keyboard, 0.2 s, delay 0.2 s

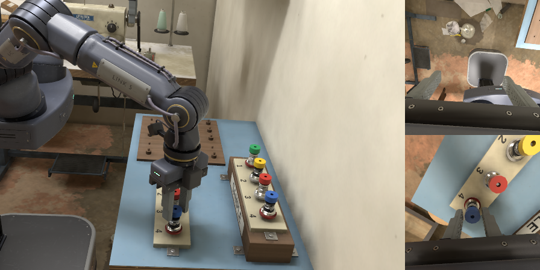R 2 531 695, -1 100 0, 71 0 71, 33. L -201 327 1464, 0 100 0, 9 0 -100, 110. Base. Camera 1451, 5 46 89, 99 -11 0

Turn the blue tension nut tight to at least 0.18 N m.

R> e20 x13
